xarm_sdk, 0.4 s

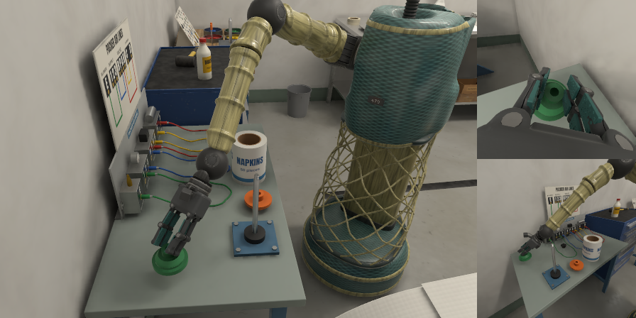R 1096 -150 922, 79 5 -61, 7 -100 1, 35. Base. Camera 1439 369 1577, -64 -53 -56, -64 77 0
arm.set_servo_cartesian([1096.5, -150.0, 922.0, 179.4, -52.7, 4.7])
arm.set_gripper_position(265)
base.move(0.0, 0.0, 0.0)

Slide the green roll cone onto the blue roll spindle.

arm.set_servo_cartesian([1046.0, -159.5, 1009.4, 179.4, -52.8, 3.5])
arm.set_gripper_position(190)
base.move(0.1, 0.0, 0.0)
